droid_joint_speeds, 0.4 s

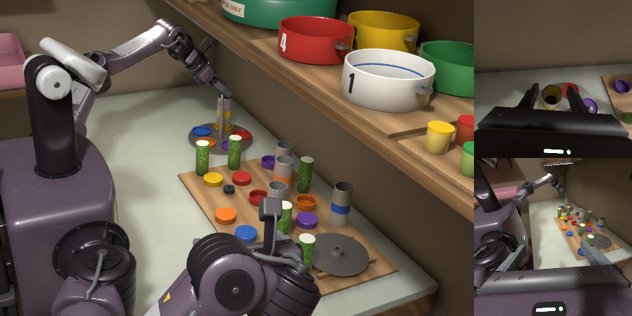R joints 88 119 -41 116 -76 87 -122, 254 -320 328, 21 91 -36, 98 -22 0, 110. L joints 118 62 -113 43 -57 28 -108, 660 601 146, 70 -12 -71, -17 -99 0, 57. Torso joints 530. Base. Camera -41 -868 827, 40 77 -50, 90 -43 5

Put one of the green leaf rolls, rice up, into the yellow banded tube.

[0.00, 0.00, 0.00, 0.00, 0.00, 0.00, 0.00, 0.00, 0.12, -0.10, -0.02, -0.11, -0.14, 0.05, -0.07, 0.53, -0.001, 0.000, 0.000, 0.000]
